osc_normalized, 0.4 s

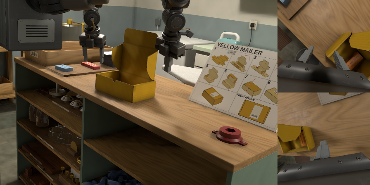R 541 -252 173, 22 25 -94, 18 -96 -22, 0. L 431 139 133, 19 17 -97, 66 -75 0, 67. Base. Camera -338 -1216 454, 59 76 -29, 80 -59 8

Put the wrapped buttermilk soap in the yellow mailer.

[0.000, 0.000, 0.000, 0.000, 0.000, 0.000, 1.00, -0.036, 0.629, 0.004, -0.002, 0.001, 0.568, -0.20, 0.000, 0.000, 0.000]
